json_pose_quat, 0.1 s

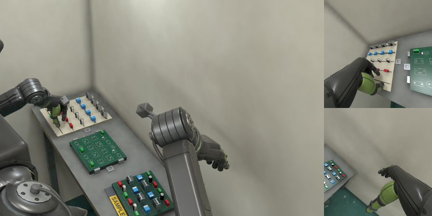R 411 -269 309, 0 0 -100, 100 0 0, 96, tips 15 -12 123, 21 106 124, 4 106 125, -13 107 122, -28 104 102. L 420 379 54, 2 -1 -100, -86 -50 -1, 12, tips 15 -28 125, 15 -65 125, 7 -44 74, -10 -41 66, -22 -39 60. Base. Camera -88 -646 940, 57 57 -59, 73 -68 6
{"right": {"position": [0.411, -0.269, 0.309], "rotation": [0.001, -0.707, -0.707, 0.000], "gripper": 0.096, "thumb": [0.015, -0.012, 0.123], "index": [0.021, 0.106, 0.124], "middle": [0.004, 0.106, 0.125], "ring": [-0.013, 0.107, 0.122], "little": [-0.028, 0.104, 0.102]}, "left": {"position": [0.420, 0.379, 0.054], "rotation": [0.001, 0.867, -0.498, 0.011], "gripper": 0.012, "thumb": [0.015, -0.028, 0.125], "index": [0.015, -0.065, 0.125], "middle": [0.007, -0.044, 0.074], "ring": [-0.010, -0.041, 0.066], "little": [-0.022, -0.039, 0.060]}, "base": [0.000, 0.000, 0.000]}

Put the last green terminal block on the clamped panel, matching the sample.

{"left": {"position": [0.425, 0.418, 0.053], "rotation": [0.001, 0.950, -0.313, 0.003], "index": [0.015, -0.066, 0.125], "middle": [0.007, -0.044, 0.073], "ring": [-0.010, -0.041, 0.065], "little": [-0.021, -0.040, 0.059]}}
